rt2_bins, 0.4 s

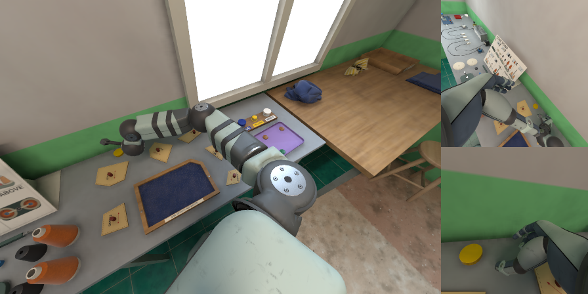R 669 -107 49, 50 35 -79, 57 -82 0, 36, tips 13 6 105, 12 73 105, 6 37 62, -8 34 55. L 467 125 505, 48 -68 -56, -56 -73 40, 81, tips 13 10 103, 18 -89 104, 3 -89 105, -11 -90 102. Base. Head -50 54. Camera 101 -56 586, 38 -45 -81, -77 -64 0

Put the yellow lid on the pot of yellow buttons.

0 152 164 114 128 128 128 139 128 128 128 128 128 128 128 128 128 128 128 128 128 129 128 128 128 128 0 128 128 128 128 128 128 128 128 128 128 128 128 128 128 128 128 128
